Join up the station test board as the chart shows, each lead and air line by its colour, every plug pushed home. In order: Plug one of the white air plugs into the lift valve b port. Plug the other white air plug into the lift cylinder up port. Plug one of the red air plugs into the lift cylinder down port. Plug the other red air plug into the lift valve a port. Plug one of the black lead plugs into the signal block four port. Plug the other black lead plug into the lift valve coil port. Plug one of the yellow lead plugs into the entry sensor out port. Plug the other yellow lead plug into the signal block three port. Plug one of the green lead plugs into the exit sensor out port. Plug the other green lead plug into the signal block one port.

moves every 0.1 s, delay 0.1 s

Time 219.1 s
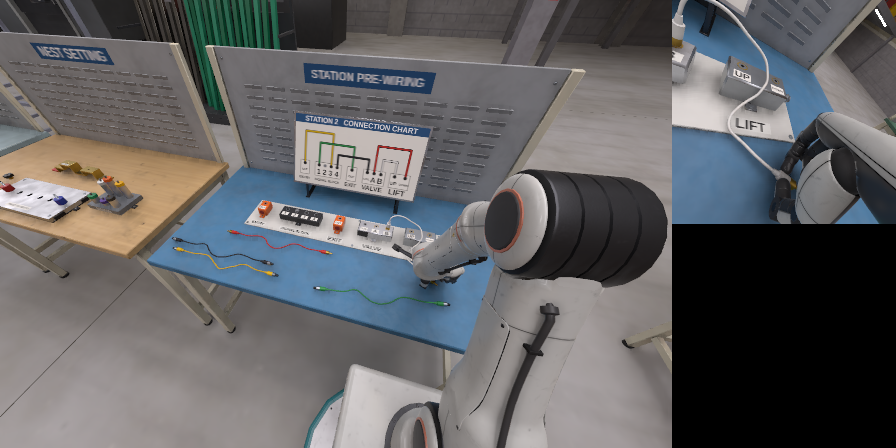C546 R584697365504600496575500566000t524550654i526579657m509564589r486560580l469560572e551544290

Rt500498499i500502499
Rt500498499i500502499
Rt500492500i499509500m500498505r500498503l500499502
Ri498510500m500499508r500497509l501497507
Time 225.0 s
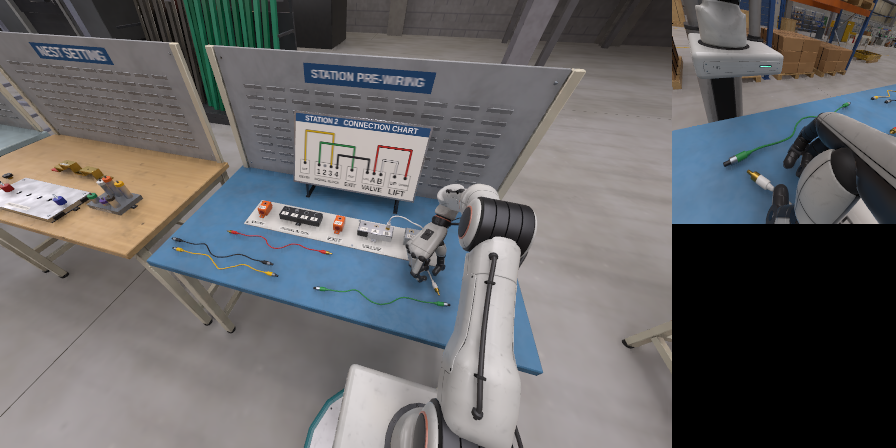C547 R583692363515592464408500462014t524542655i525592656m509562605r486557594l470555584e571580322

R507512490503513501500
R502511496
R499506499
hold
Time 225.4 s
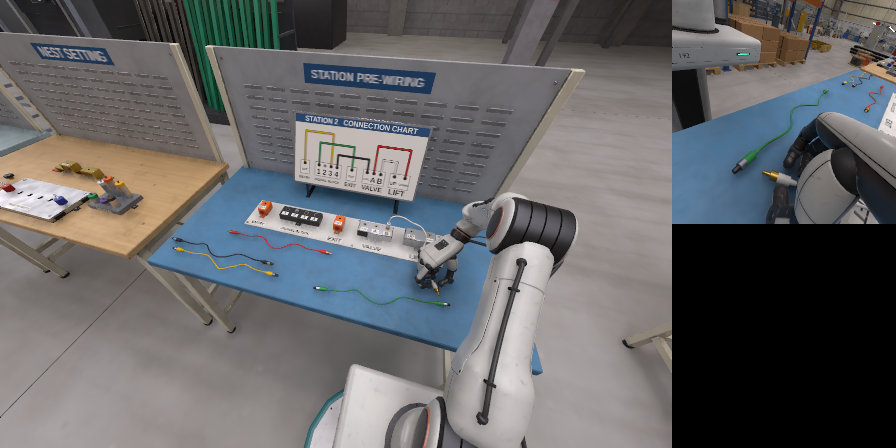C547 R587698359505594466401500483014t524542655i525592656m509562605r486557594l470555584e578577317

R500499499
hold
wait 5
Rt500505500i500495500
hold
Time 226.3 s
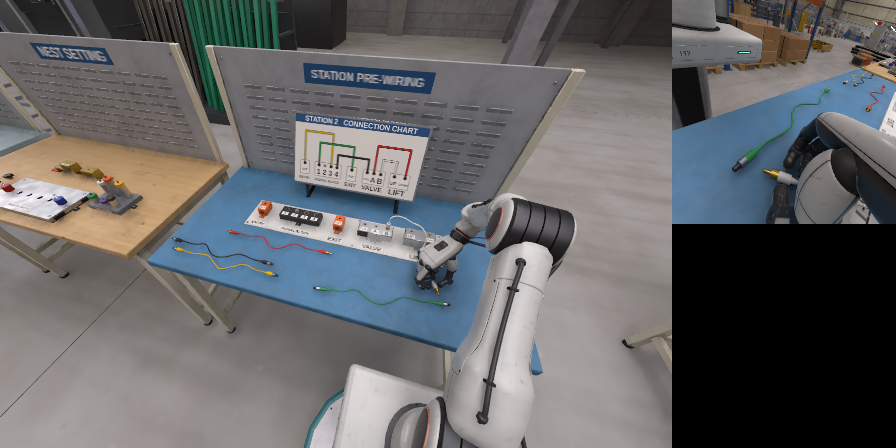C547 R587698358506594466402500483014t524542655i525592656m509562605r486557594l470555584e578577317

Ri500495500
Rt500502500i500495500
Ri500495500
Rt500502500i501495500
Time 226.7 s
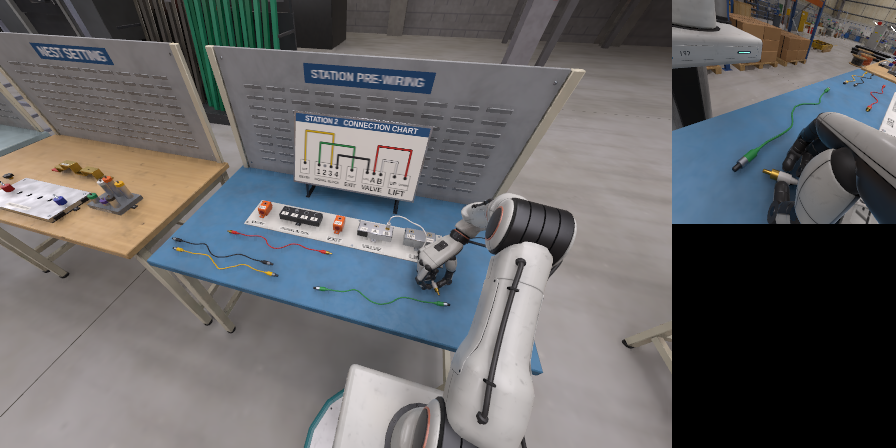C547 R587698358506594466402500483006t524547655i525587657m509562605r486557594l470555584e578577317

Rt500503500i501495500
Rt500504500i501495500
Rt500500499i500499499
Rt501507496i501492495m500500498r500501498l500500499
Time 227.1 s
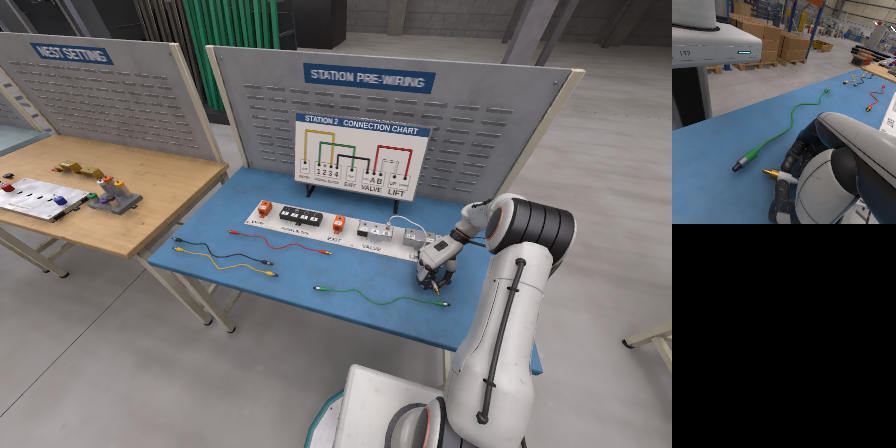C547 R587698358506594466402500483001t524549655i526582658m509562605r486557594l470555584e578577317

Rt502516492i503484490m500500495r500500496l501500496
Rt503521490i504480488r500500496l501501496
R499495499t503520490m500500495r500500496l501501496
R499488500t503521490i504480489m500500496r500500496l501501496
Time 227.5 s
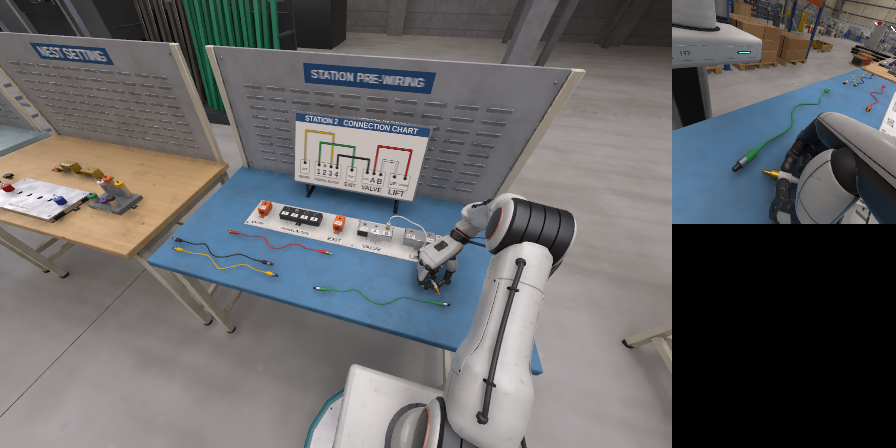C547 R587698358506594467402500483000t524551653i526580656m509562601r486557590l470556581e578577317

R500476500m500500496r500501496
R501463499m500500496r500501496l500501497
R500458501504504505500i504480488m500500496r500501496l500501497
R500461505512510512500m500500496r499501496l500501497
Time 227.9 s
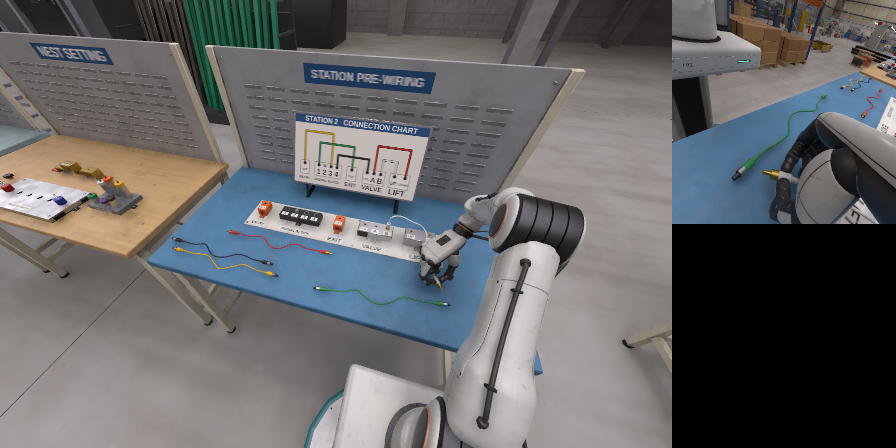C547 R587688358506594467402500483000t524551654i526580656m509562595r486558585l470557577e576572314

R500471507520515518500m500501496r499501497l500501497
R499483510526520521500
R497491513529525521500m500501498r500502498l500501499
R495494514529528519500
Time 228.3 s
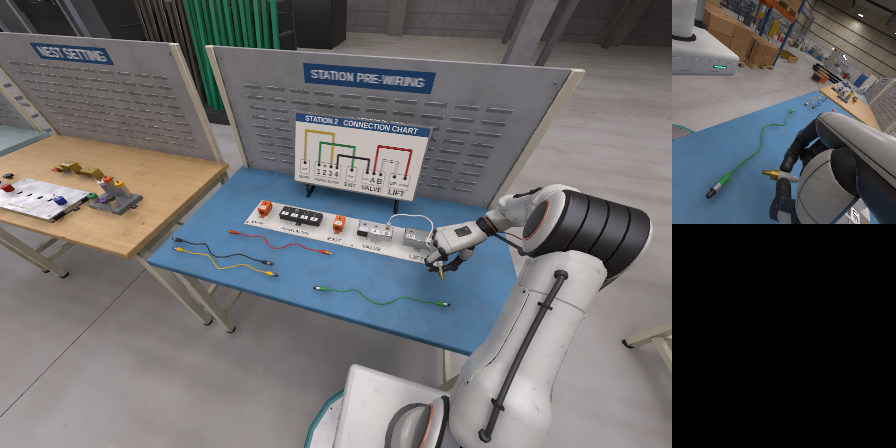C546 R585676364480598495402480500000t524551654i527580656m509563590r486558581l469559573e580562302

R493494515528528514500
R491494517527529509500r499502499
R489494518524528503500
R487493520522528496500
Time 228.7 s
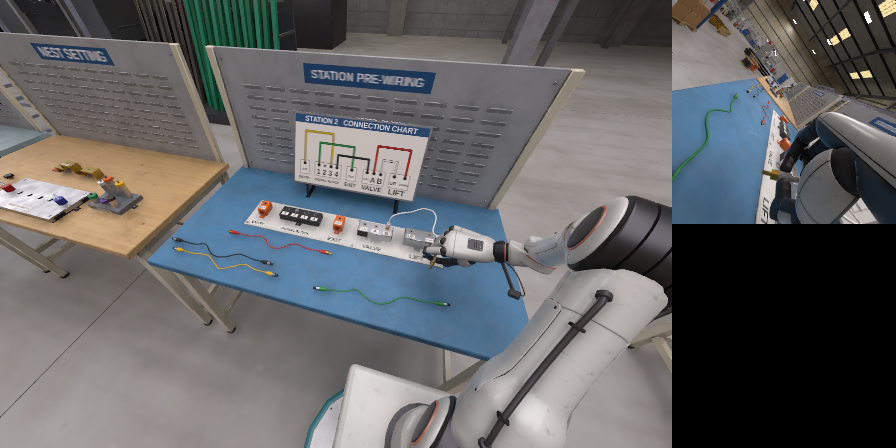C546 R581672374470584545414456524000t524551654i527580656m509564589r486560580l469559572e583556291

R485492523519526489500
R484493524516523484500
R483493526513520479500
R483492526510516476500
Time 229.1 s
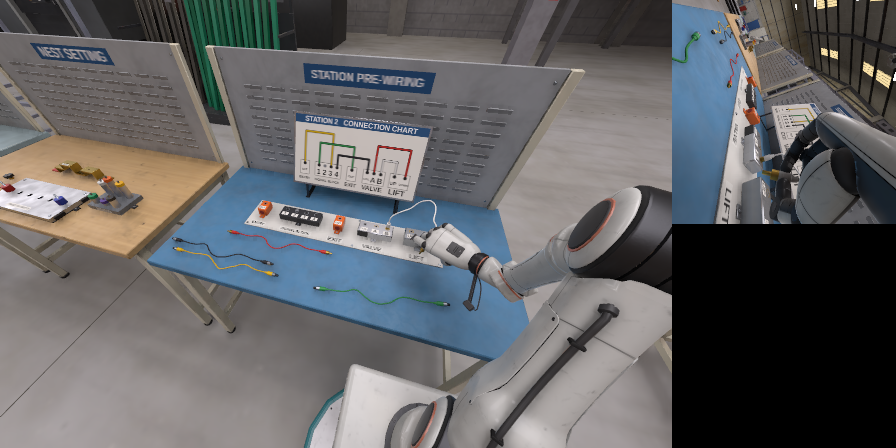C546 R577668386502569572420457543000t524551654i527580656m509564589r485561580l469559572e572547286

R484492526507514475500
R485493526505512475500
R487496526502509478500
R493501527500507483500
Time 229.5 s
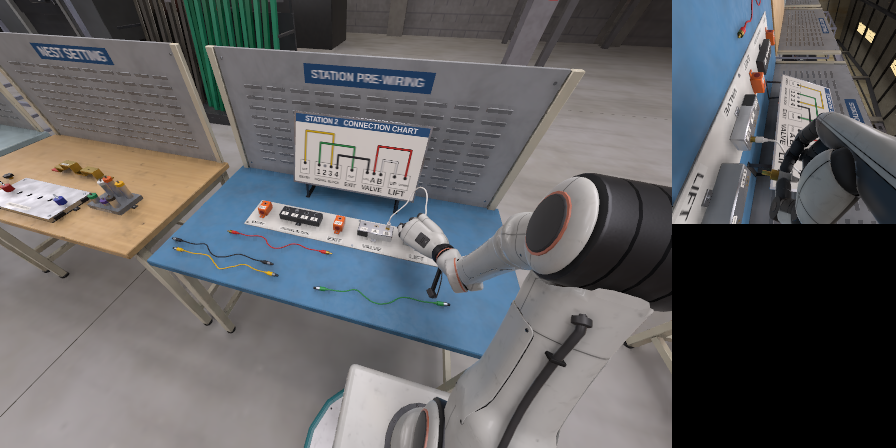C546 R572665398540553575420481557000t524551654i527580656m509564589r485561580l469559572e557543285

R501508528499505489500
R508515528499502494500t505521490
R512519525
R511516519
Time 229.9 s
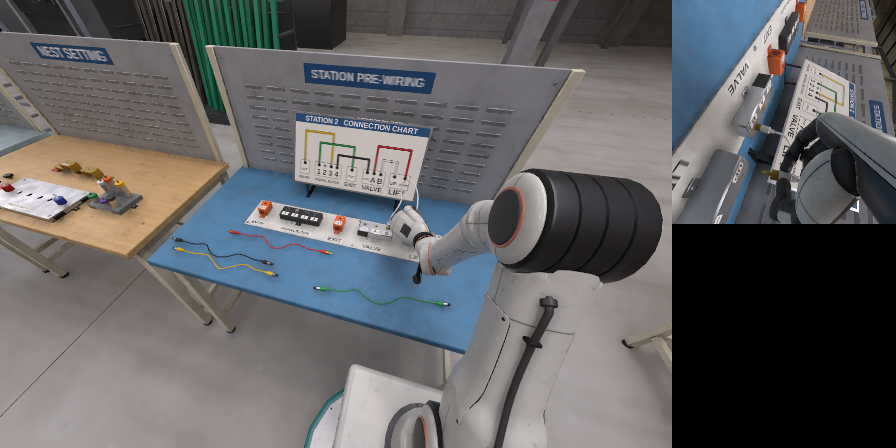C546 R573667410555545570422496563000t524551654i527580656m509564589r485561580l469559572e554547293

R508511512501500500500
hold
R501501500
hold
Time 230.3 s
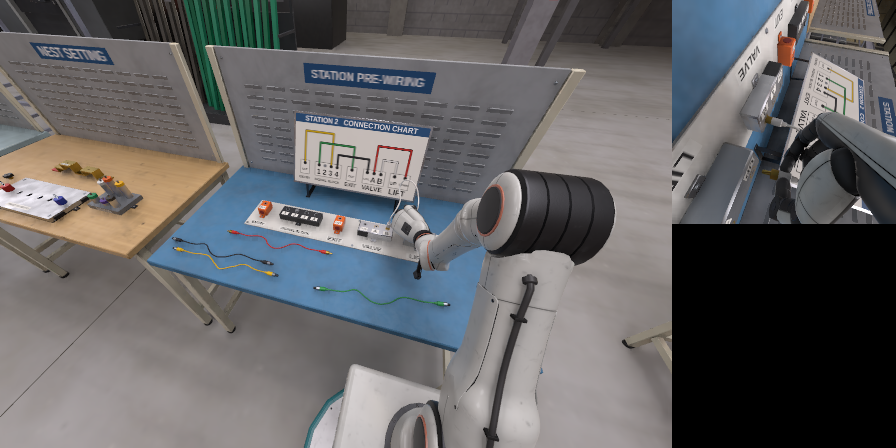C547 R576672416555545571422496563000t525551654i527580656m509564589r485561580l469559572e556551300

R501500499
hold
R501501499
R503506500
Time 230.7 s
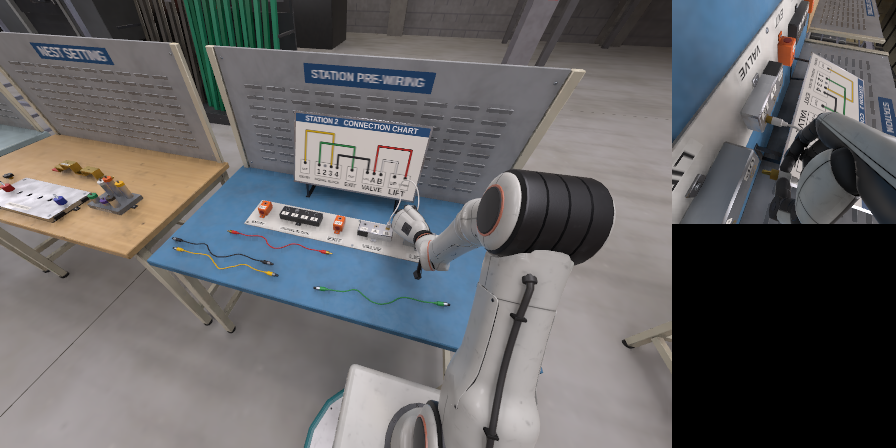C547 R576672416555545571422496563000t525551654i527580656m509564589r485561580l469559572e556552300

R505509500
R503508500
R501504499
R500501500
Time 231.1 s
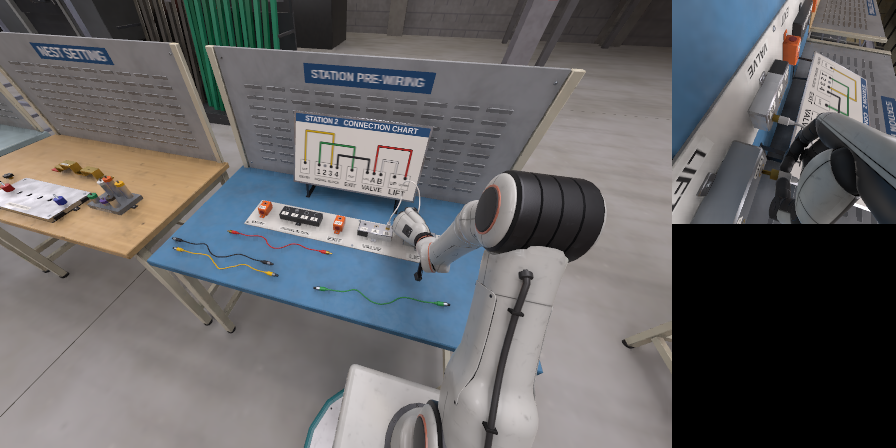C547 R578676417555545571422496563000t525551654i527580656m509564589r485561580l469559572e557554303

R501500502
R501500503
R501500501
R500501498
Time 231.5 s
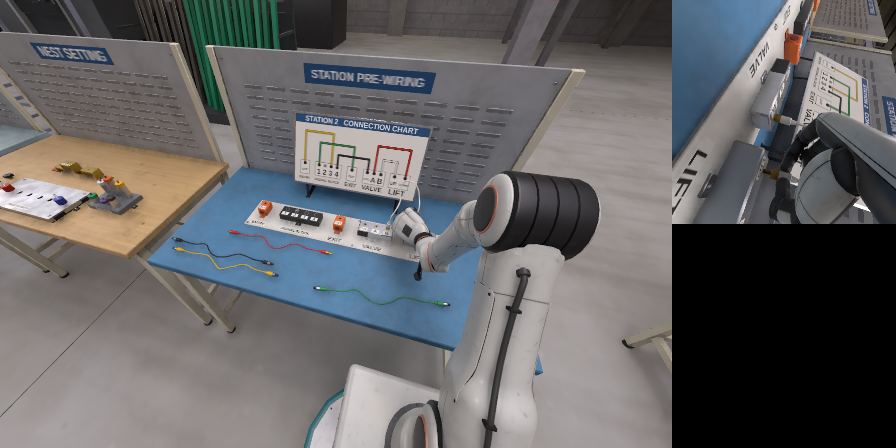C546 R578676418555545571422496563000t525552654i527580656m509564589r485561580l469559572e557555304

R500501496
R500501497
hold
hold
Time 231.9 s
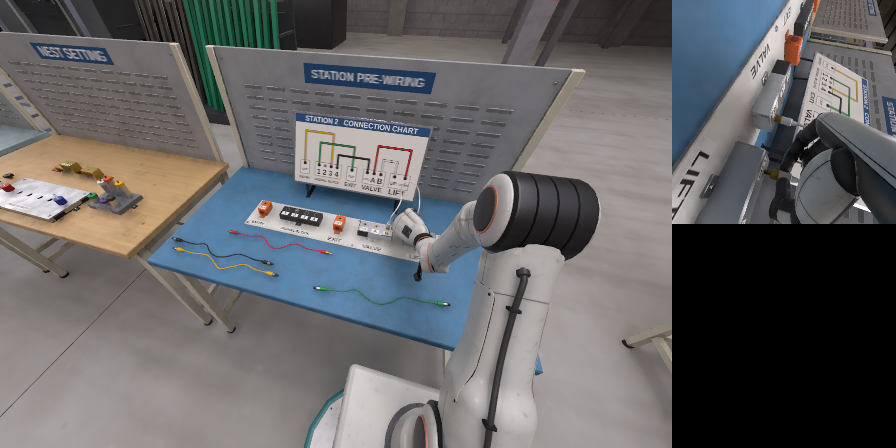C546 R578677417555545571422496563000t525552654i527580656m509564589r485561580l469559572e557555304

hold
R501502498502500502500
R502505497504500503500
R502507496503500502500
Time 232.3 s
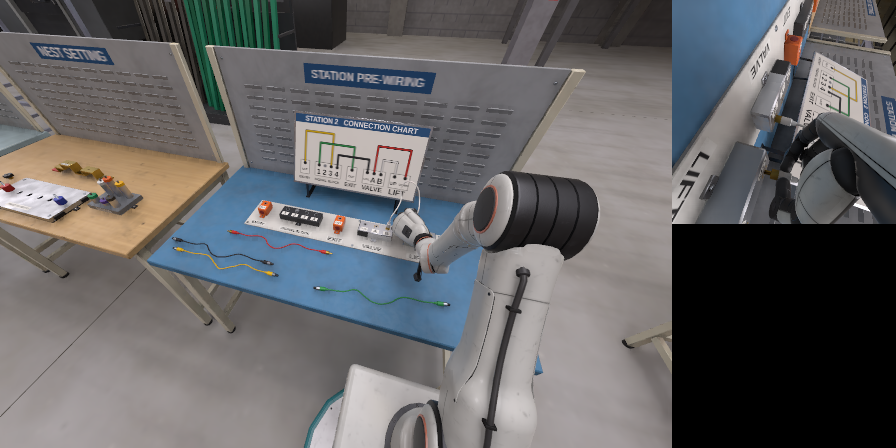C546 R578677417554545571422495563000t524552654i527580656m509564589r485561580l469559572e558555304

R502507497501500501500
R502507497
R502509497
R502510497
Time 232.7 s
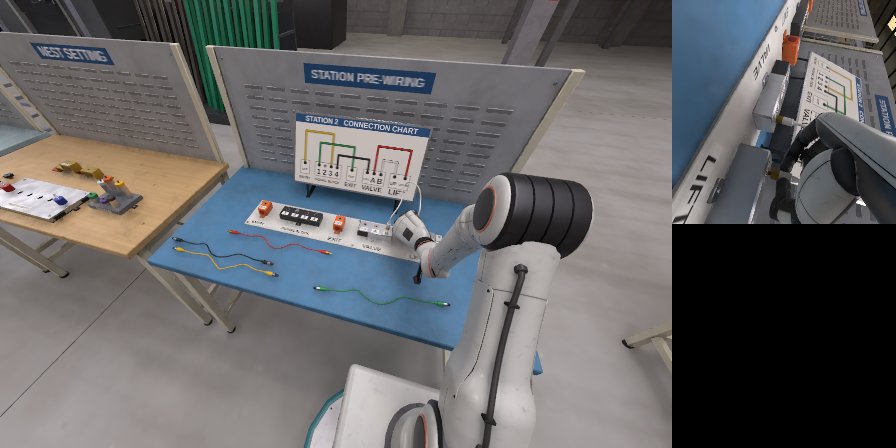C546 R578678417553544573422491562000t524552653i527580656m509564589r485561580l469559572e559557306

R502511497
hold
hold
hold
R501502499t506520490i503479487
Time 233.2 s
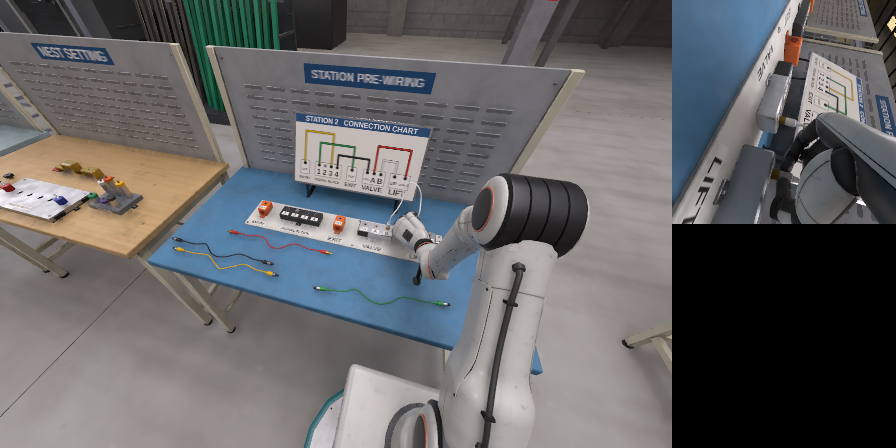C546 R578680417553544573422491562000t524552653i527580656m509564589r485561580l469559572e559558307

R500498500
R500498500
R500498499
hold
hold
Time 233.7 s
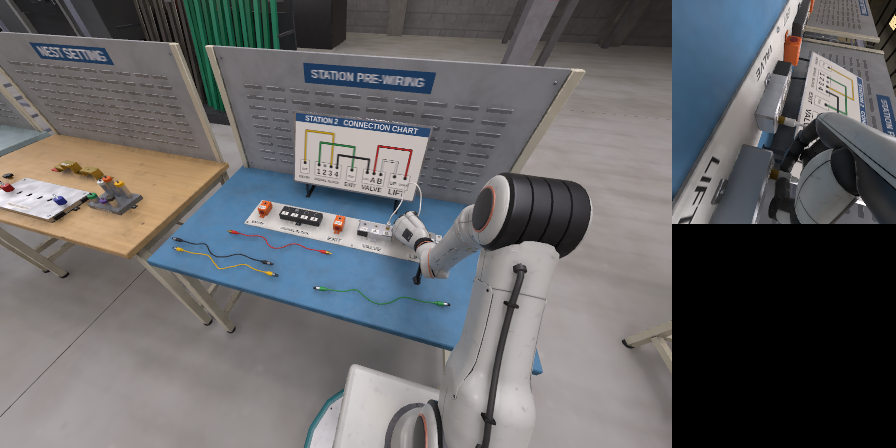C547 R578679416553544572422492562000t525551654i527580656m509564589r485561580l469559572e559557306

hold
hold
R501498499
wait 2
Rt504519491
Rt502509496i501490495
R500499499t499500500i500499500
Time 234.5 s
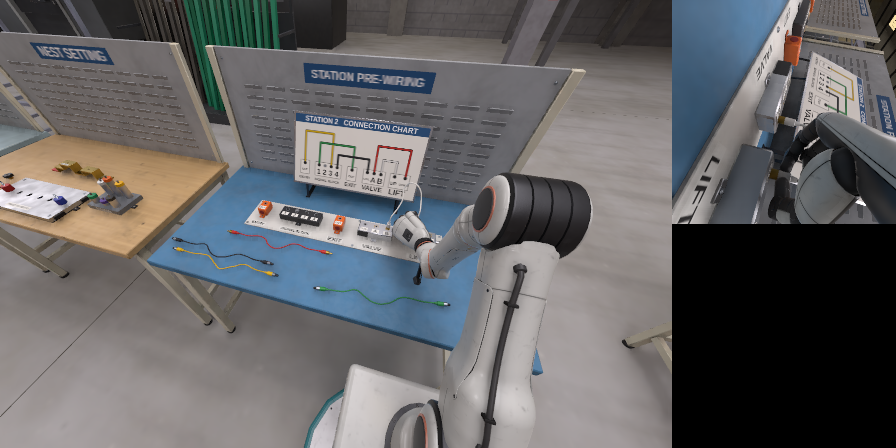C547 R578679416553544572422492562000t526551654i527580656m509564589r485561580l469559572e559557306

Rt500499500i500501500
Rt500499500i500501500
Rt500499499i500502499
Rt500497499i500503499
Rt499490500i498511499m500499507r500500504l500500503
Rt499491501i498509500m500497510r500497508l501497507
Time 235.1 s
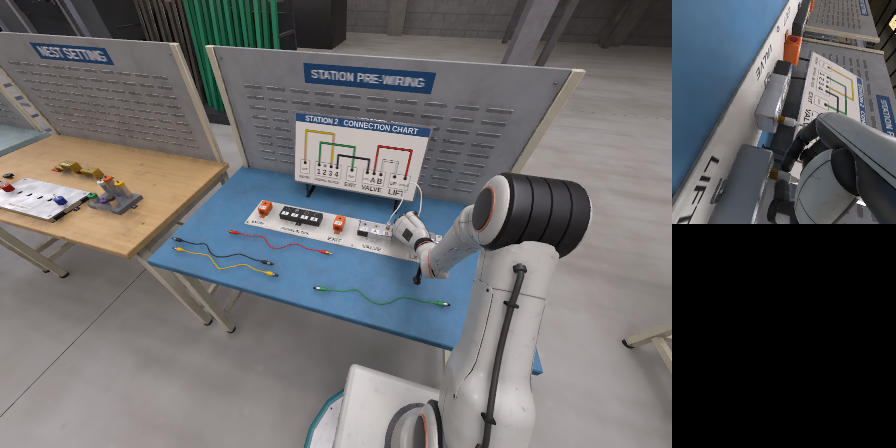C547 R578679417553544572422491562006t525547653i527584656m509564589r485561580l469559573e559557306

Rt499496501m500498511r500498505l500498505
Rm500500508r500498507l501498507
R498498497i499500500m500501505r500498507l501499506
R495495492t500501500m500501503r501498505l501498504
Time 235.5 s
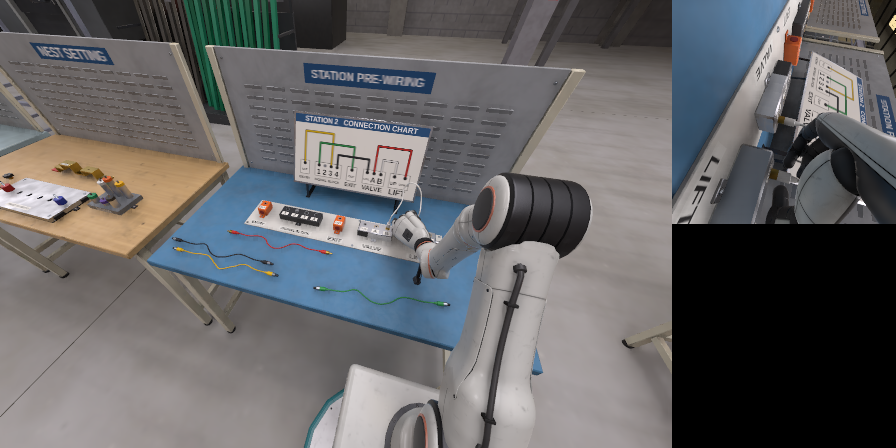C547 R578679416553544572422491562015t524541654i525592656m509561603r485558589l469556581e559557306

R491490486r500500503l501500502
R486485479r500500501l501500501
R482477474r500500501
R479469471
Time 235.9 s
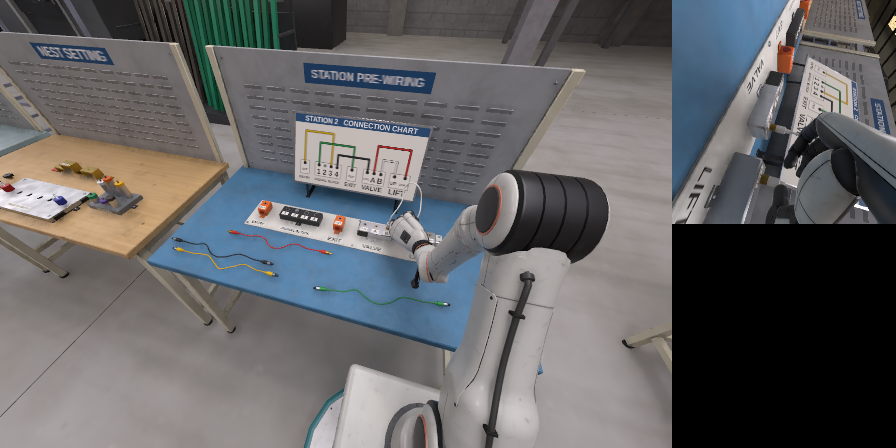C547 R573674410553544572422491562015t524541654i524592656m509562605r486557593l470556585e556553302

R479466471
R481468473m500500501
R486475479
R491483486
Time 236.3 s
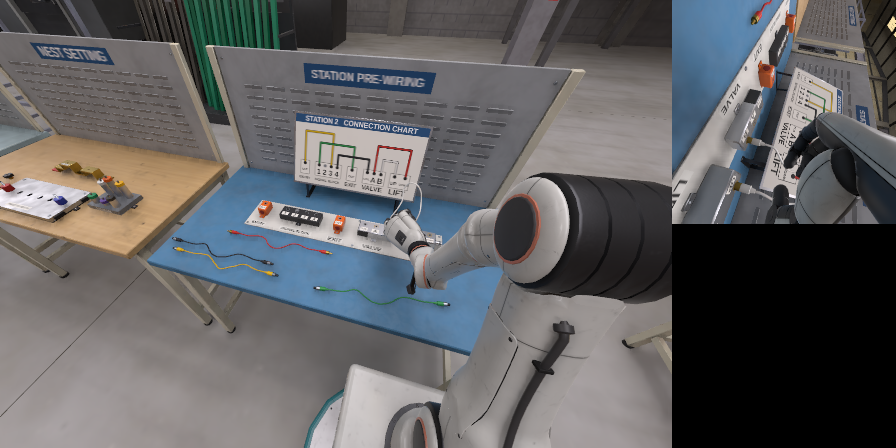C546 R564661398553544573422491562015t524541654i524592656m509562605r486557594l470555585e550542285

R496492493
hold
R500499499
hold
hold
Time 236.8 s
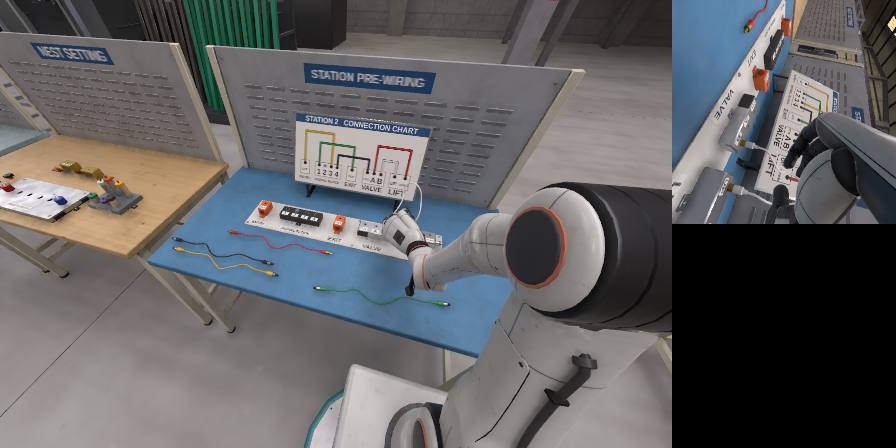C546 R562658395553544572422491562015t524541654i524592656m509562605r486557594l470555585e548539278

B500503500
B500512500
B500525500
B500536500
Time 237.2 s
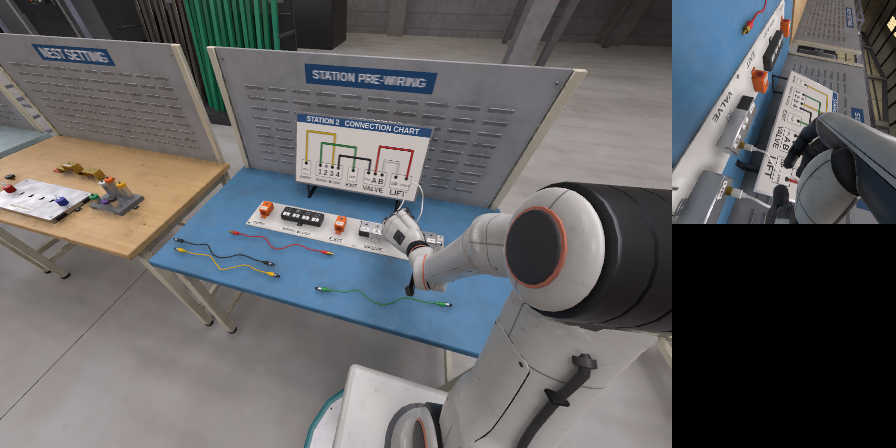C546 R562658396553544572422491562015t524541654i524592656m509562605r486557594l470555585e548539278

B500546499
B501555499
B501560500
B500563500
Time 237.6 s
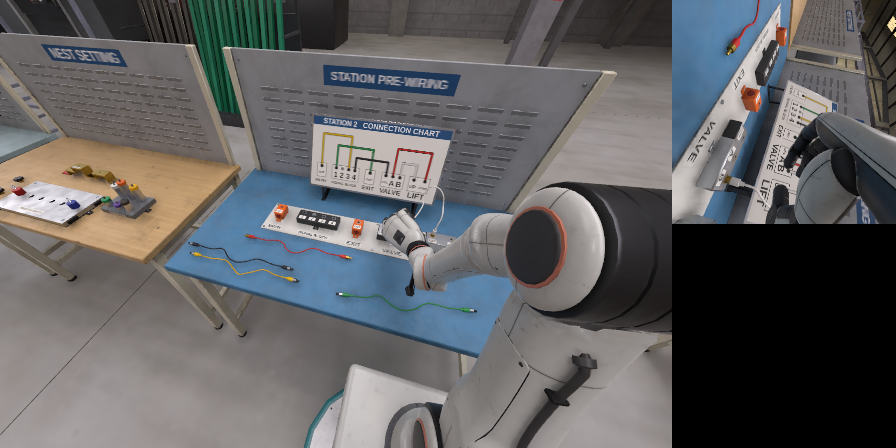C546 R562658396553544572422491562015t524541654i524592656m509562605r486557594l470555585e551539277

B500565499
B500563499
B501558500
B501552500
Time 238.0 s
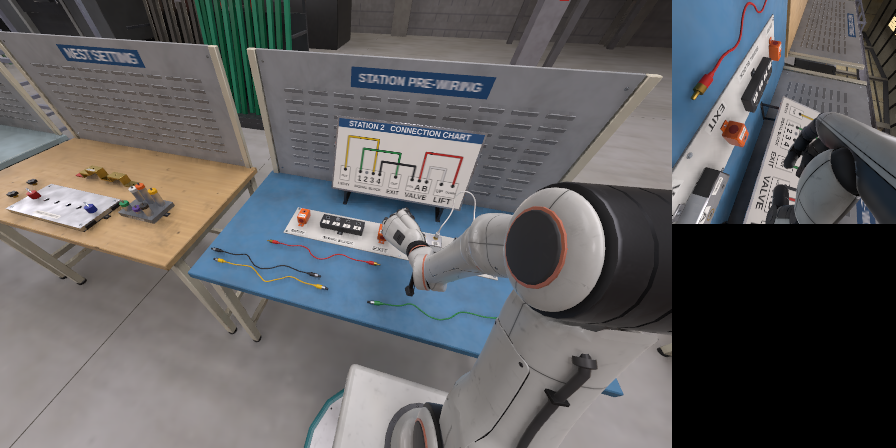C546 R562658395553544572422492563015t524541654i524592656m509562605r486557594l470555585e551539277

R501499499 B500543500
B500534500
B500521500
B500509500
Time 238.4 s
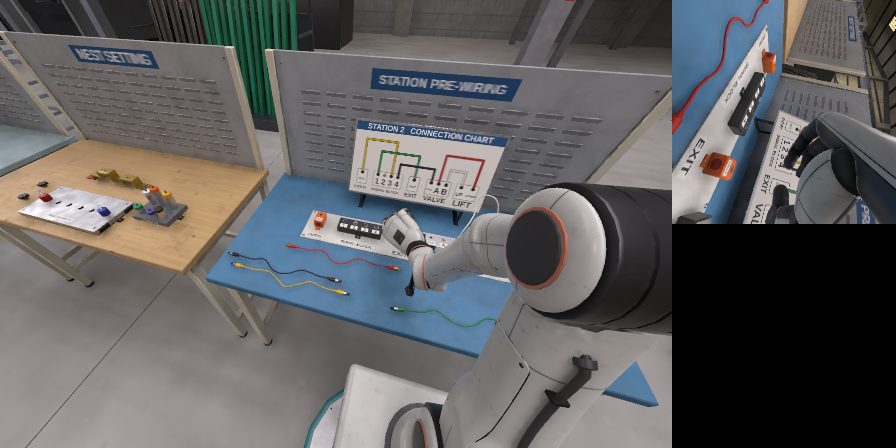C546 R563658395554544572422492563015t524541654i524592656m509562605r486557594l470555585e550539277

hold
hold
hold
hold
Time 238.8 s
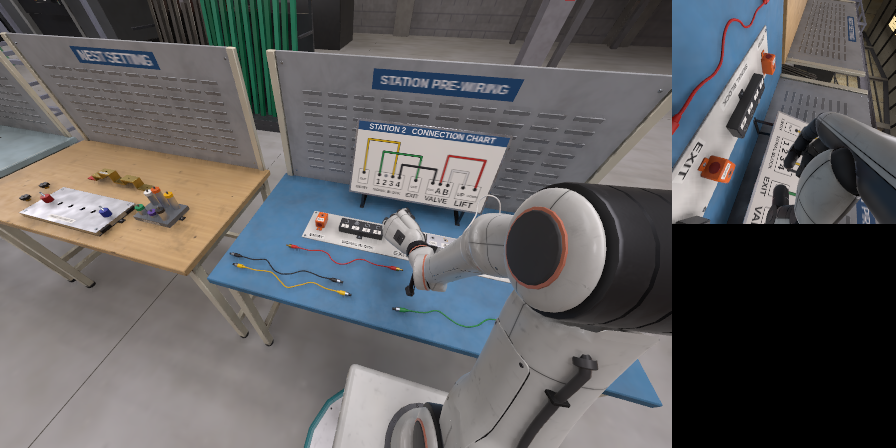C546 R562658395553544572422491562015t524541654i524592656m509562605r486557594l470555585e548539278

R500501497500498501500
R499502495501495503500
R497505492501491507500
R495508489501487511500
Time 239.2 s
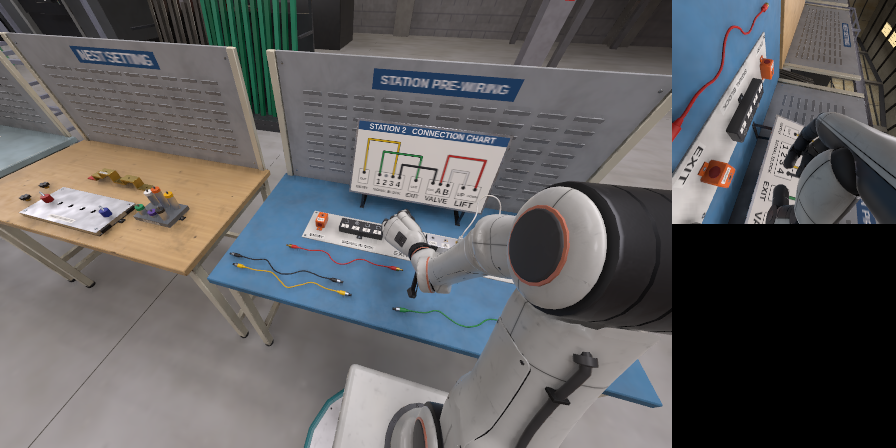C546 R561658394548545575420489558015t524541654i524592656m509562605r486557594l470555585e549539278

R494510486500483514500
R493512485498480516500
R494512486495477516500
R495512488494475515500
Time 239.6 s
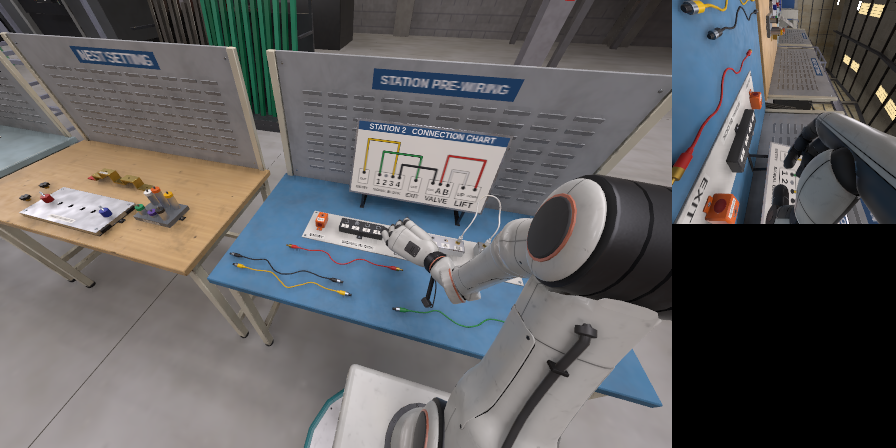C546 R556663389517553583411472536015t524541654i524592656m509562605r486557594l470555585e557542283

R495512489492473514500
R495511489490470510500
R495510490489467505500
R495510492489466499500
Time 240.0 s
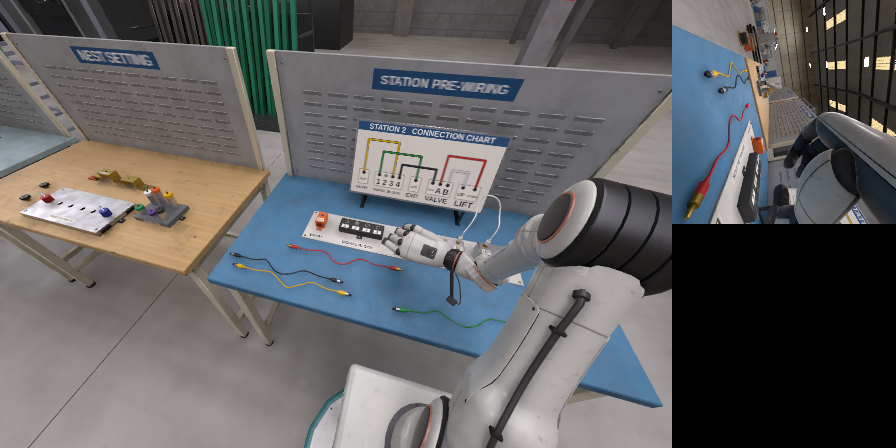C546 R551668384474562574409459503015t524541654i524592656m509562605r486557594l470555585e570550292

R494509494488466494500
R493508495488466489500
R493507497488466484500
R494508500487466480500
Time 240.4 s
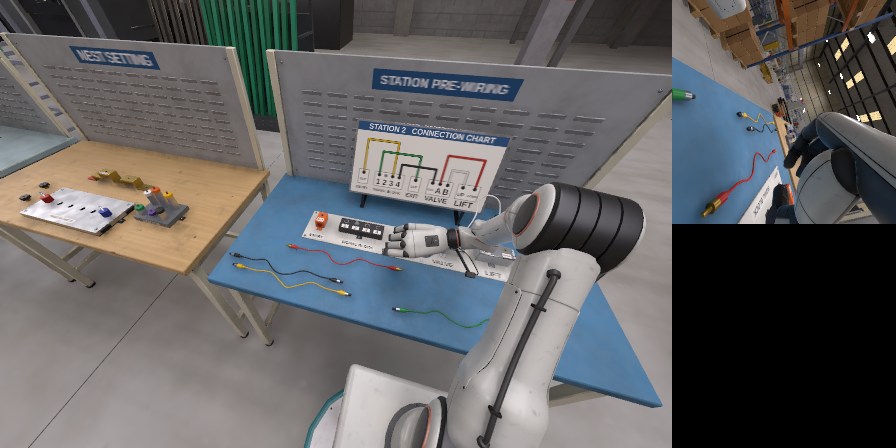C547 R548673380451576543414466463015t524541654i524592656m509562605r486557594l470555585e573559303

R494510502487466476500
R494512503487468473500
R493512504488470470500
R492512504488472468500
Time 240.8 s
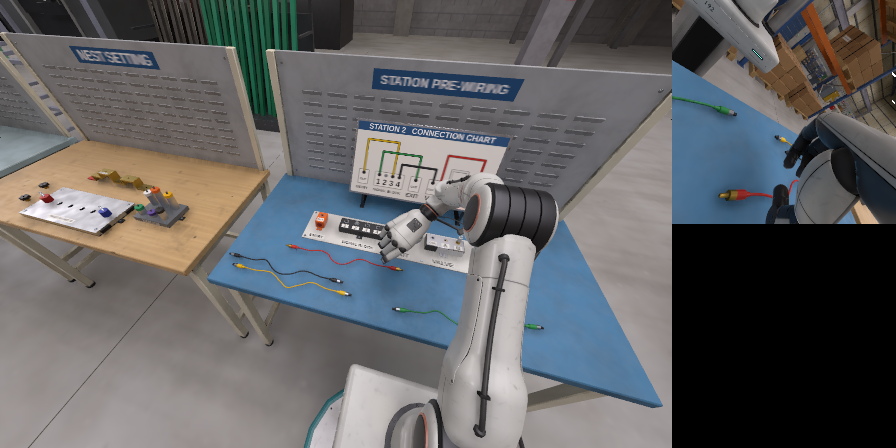C547 R546679379470595505432483429015t524541654i524592656m509562605r486557594l470555585e563568316

R491513503489473465500
R491514502491474464500
R491514501492476466500
R493511500494482473500
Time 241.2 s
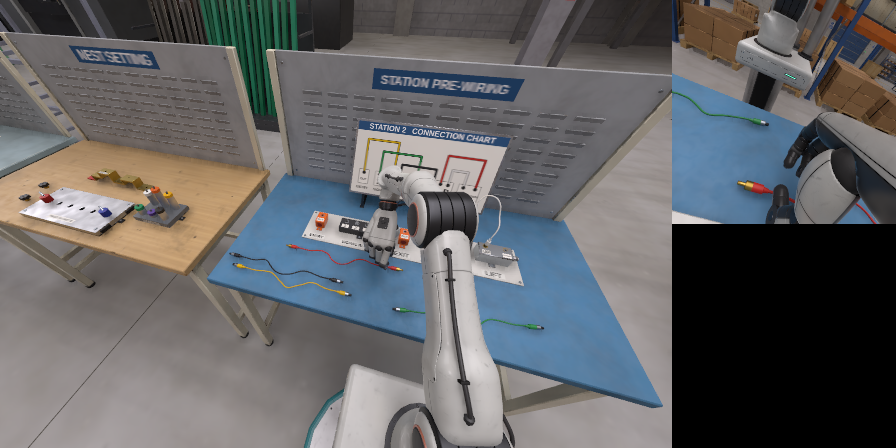C547 R546685379521597487460496409015t524541654i524592656m509562605r486557594l470555585e545579326

R495507500497488481500
R498503500499493490500
hold
hold
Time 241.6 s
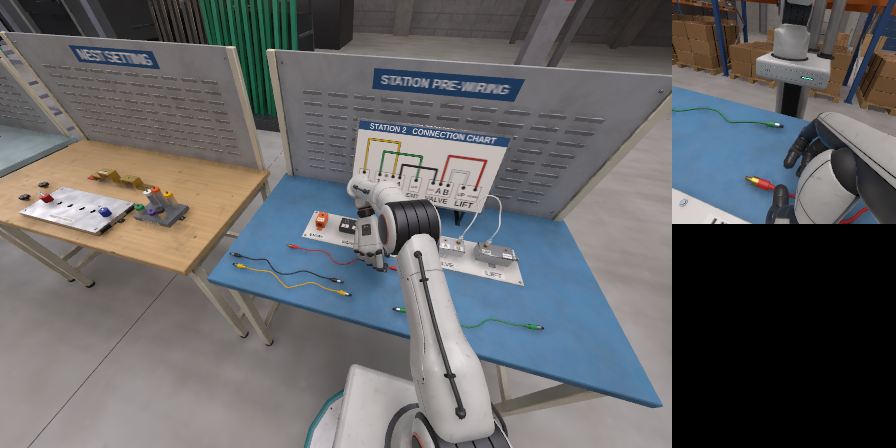C547 R546688379545588487474499403015t524541654i524592656m509562605r486557594l470555585e533587329

R500499498501500500500
hold
hold
hold
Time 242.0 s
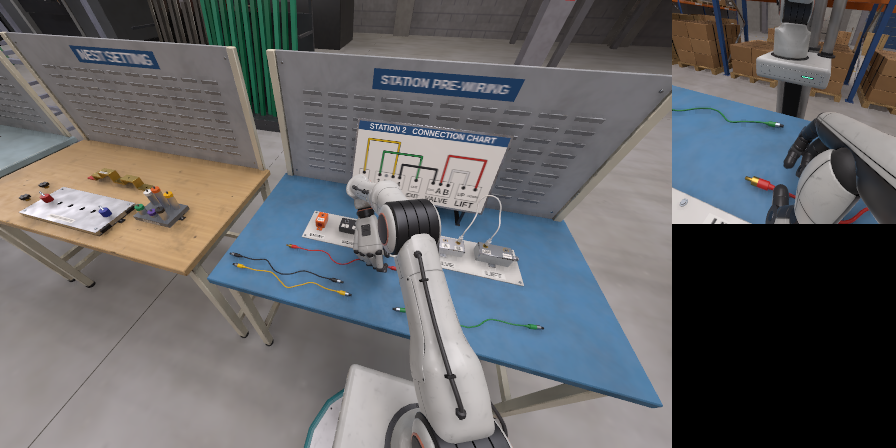C547 R546688379546588488474500403015t524541654i524592656m509562605r486557594l470555585e533586329

hold
R501499499
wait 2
R507504497
R514509495501501500500
R520515494502501500500
R520517494503500500500
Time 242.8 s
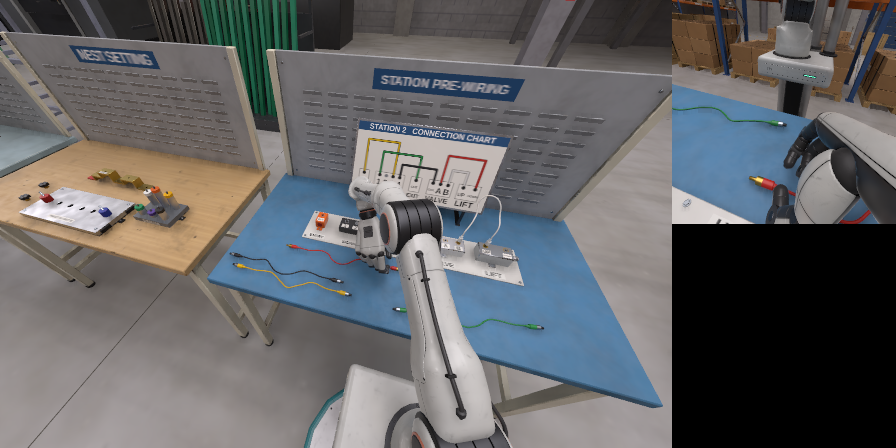C547 R549690378546588488473501404015t524541654i524592656m509562605r486557594l470555585e534586329

R514517495
R505513497
R501507499
hold
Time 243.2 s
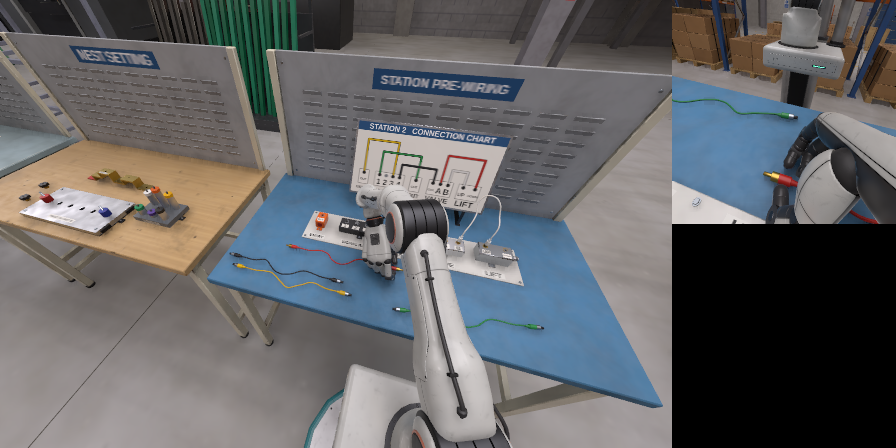C547 R554698377546588490473503404015t524541654i524592656m509562605r486557594l470555585e536587330

R500500499
Ri500500501
Rt500502500i500498501
Rt500505500i500496501
R500501499i500495500
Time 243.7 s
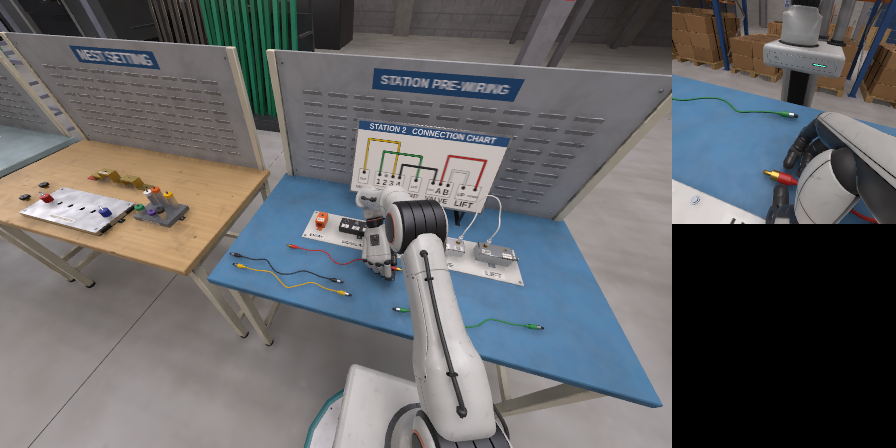C547 R554698377546588490473503404013t524542654i525591656m509562605r486557594l470555585e536587330

Ri500495500
Rt500502500i500496500
Rt500502500i500496501
Rt500503500i500496500
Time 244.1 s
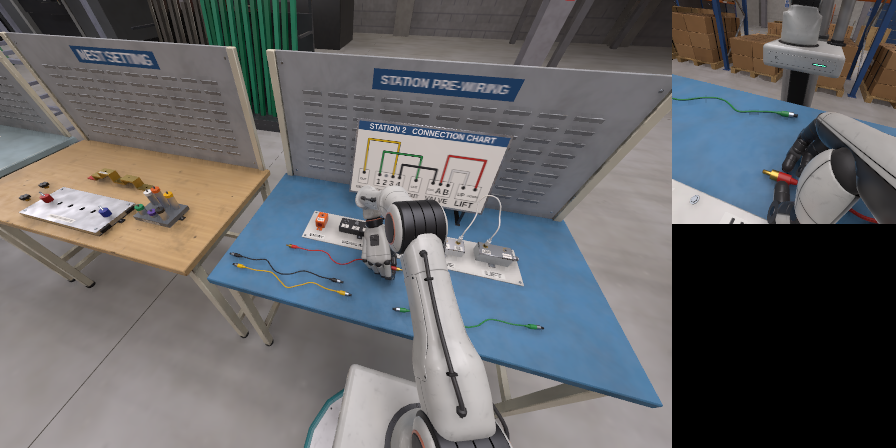C547 R554698377546588490473503404005t524547654i525585656m509562605r486557594l470555585e536587330

Rt500503500i500496500
Rt500504500i500495500
Rt500499500i500501500
Rt501506497i501494497m500500498r500500498l500500498
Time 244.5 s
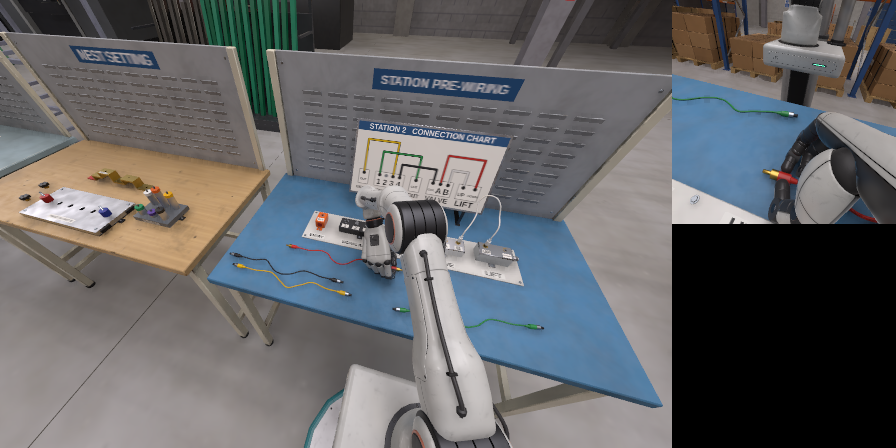C547 R554698377546588490473503404001t524550655i526581657m509562605r486557594l470555585e536587330

Rt502515493i503486492m500499495r500500496l500500496
R501499499t503521490i504481489r500500496l501501496
R501492499t502516492i503485492m500500495r500500496l501501496
R501483499t501513495i502488495m500500495r500500496l501501496
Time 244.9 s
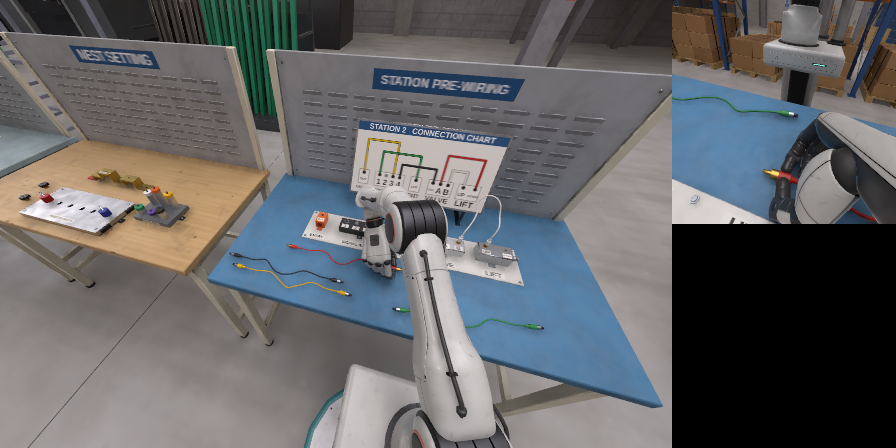C547 R554698377546588490473503404000t525552653i526580655m509561601r486557590l470556581e536588330

R501470499t501508497i502492497m500500496r500501496
R504461498500501501500t501509496i501490496m500500496r500501496l500501497
R517460493501506505500i502490495m500500496r500501496l500501497
R533465488501512510500t502512494i502488493m500500496r499501496l500501497
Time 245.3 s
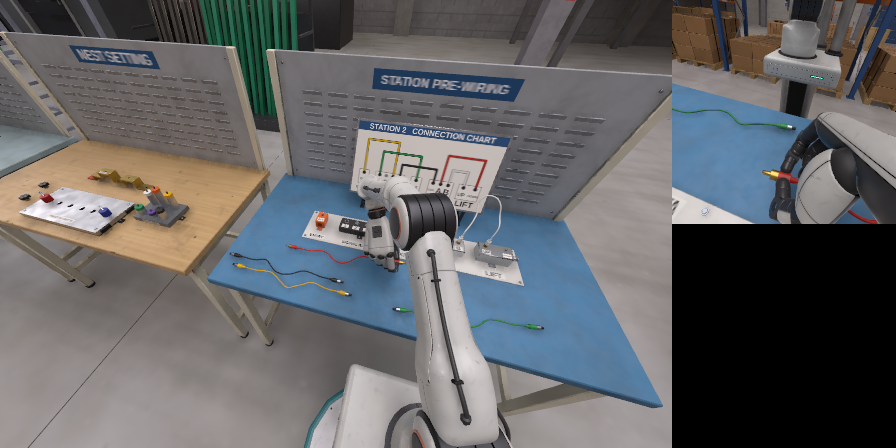C547 R555685377544589491472503404000t524551654i526580656m509561595r486558584l470557576e537581327

R552475481502519515500t502514493i503486492m500501496r499501497l500501497
R562487477504524517500t502517492i503484491r499502498
R566493474506527518500t503519491i504482490m500502498r500502498l500501499
R564494473508527517500t503521489i504481488r500502499l500501499
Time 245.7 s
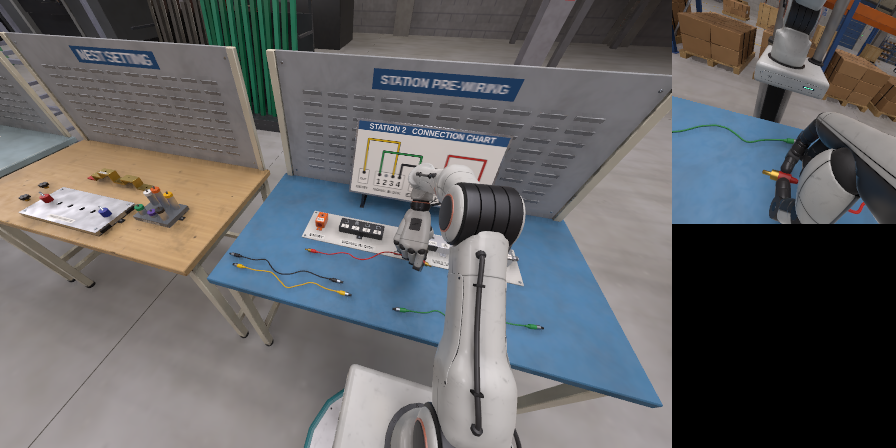C547 R576676369520597487445500416000t524552654i526580656m509563590r486559580l469559573e555570319

R564494472511527515500r500502499
R564494471512527513500
R564495471513526511500
R563495470515526510500
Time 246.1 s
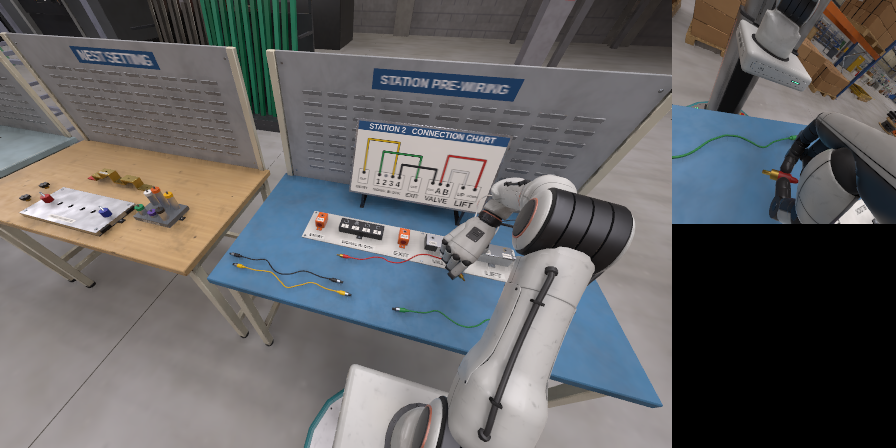C547 R602674358494600501417496445000t524552654i527580656m509564589r486561579l469560572e577564306

R561495470516526508500
R562495469517526506500
R560496470517525503500
R560496470517525501500
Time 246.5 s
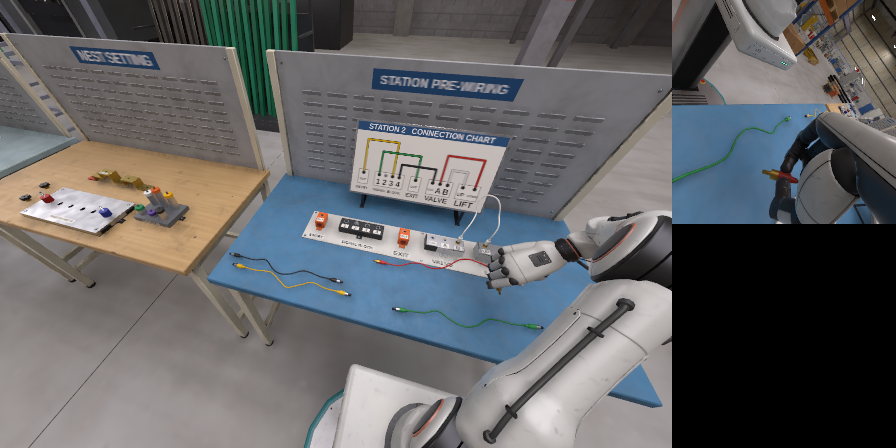C546 R628672347488595528402494479000t524552654i527580656m509564589r486561579l469560572e593562289

R559496470517524500500
R557496472516522498500
R559496472516522496500
R555497476516520494500
